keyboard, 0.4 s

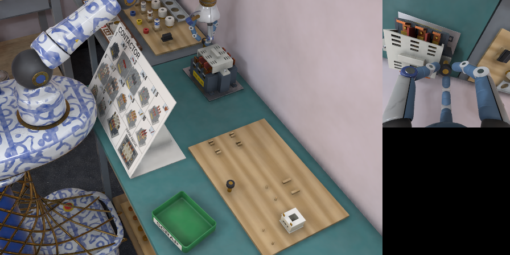R 95 1014 1399, 0 100 -1, -28 1 96, 28, tips 0 -22 146, 19 11 145, -18 11 145. Base. Camera 2006, 3 73 68, 100 -4 0

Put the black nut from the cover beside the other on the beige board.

> f1 s1 z4 thumb 0 2 0 index -1 -1 0
